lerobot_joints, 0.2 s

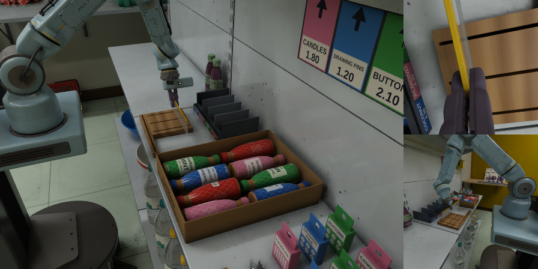R joints -5 46 11 115 -66 48 -39, 504 31 99, -1 -42 -91, -100 3 0, 3. Torso joints 434. Camera 232 -980 641, 29 79 -54, 94 -35 -1
{"j1.pos": -5.4, "j2.pos": 45.7, "j3.pos": 11.5, "j4.pos": 115.2, "j5.pos": -66.4, "j6.pos": 47.9, "j7.pos": -38.8, "grip.pos": 4, "t1.pos": 434.3}

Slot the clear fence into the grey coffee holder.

{"j1.pos": -3.6, "j2.pos": 48.6, "j3.pos": 12.7, "j4.pos": 103.0, "j5.pos": -63.4, "j6.pos": 55.5, "j7.pos": -51.0, "grip.pos": 0, "t1.pos": 433.0}
